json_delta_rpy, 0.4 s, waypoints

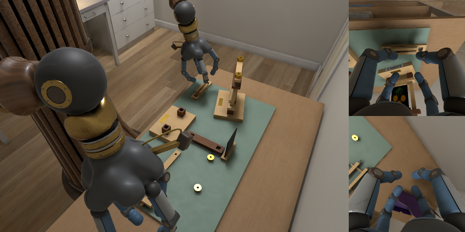R 605 -460 288, 35 -15 -92, -16 -98 10, 42, tips 0 -31 179, 31 0 179, 0 31 179, -31 0 179. L 483 259 100, 32 2 -95, -53 83 -17, 69, tips 0 45 179, 44 0 178, 0 -44 179, -44 0 179. Base. Camera 714 -577 720, -29 64 -72, 92 40 -2

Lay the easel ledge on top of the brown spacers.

{"right": {"position": {"x": -0.2, "y": -0.2, "z": 0.1}, "thumb": {"thumb_x": 0.0, "thumb_y": 0.2, "thumb_z": 0.7}, "index": {"index_x": 0.2, "index_y": 0.0, "index_z": 0.4}, "middle": {"middle_x": 0.0, "middle_y": 0.2, "middle_z": 0.4}, "ring": {"ring_x": -0.2, "ring_y": 0.0, "ring_z": 0.4}}, "left": {"position": {"x": 1.0, "y": -2.2, "z": -69.8}, "rotation": {"roll": -1.1, "pitch": 18.8, "yaw": -0.1}, "grip": 0.36, "thumb": {"thumb_x": 0.0, "thumb_y": 0.1, "thumb_z": 0.0}, "index": {"index_x": 0.1, "index_y": 0.0, "index_z": 0.0}, "middle": {"middle_x": 0.0, "middle_y": -0.1, "middle_z": -0.1}, "ring": {"ring_x": -0.1, "ring_y": 0.0, "ring_z": -0.1}}, "base": {"forward": 0.1, "left": 0.0, "turn_left": 0.0}}
